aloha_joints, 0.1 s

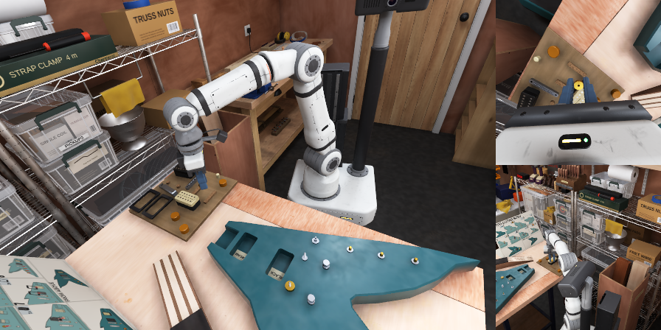R joints 42 10 91 0 80 18, 413 -315 83, -1 0 -100, 87 50 0, 18. Torso joints 336. Base. Camera 877 42 561, -72 -32 -61, -31 94 -13
[0.730, 0.167, 1.581, -0.001, 1.401, 0.318, 0.16, 0.336, 0.000, 0.000, 0.000]

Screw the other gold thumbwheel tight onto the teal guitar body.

[0.649, 0.144, 1.584, 0.007, 1.422, -0.029, 0.00, 0.336, 0.000, 0.000, 0.000]
